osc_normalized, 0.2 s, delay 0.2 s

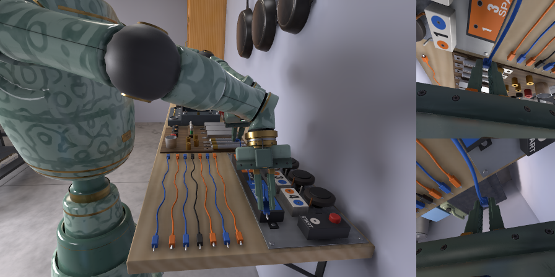R 547 -212 922, 12 -43 -89, 99 -3 15, 12. L 489 191 923, -8 41 -91, -97 -25 -3, 12. Base. Camera 462 -630 1214, -9 93 -34, 99 11 3

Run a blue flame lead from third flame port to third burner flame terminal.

[0.041, -0.010, 0.070, 0.209, -0.046, -0.095, 1.00, 0.120, -0.102, 0.068, -0.207, -0.059, 0.028, 1.00, 0.000, 0.000, 0.000]
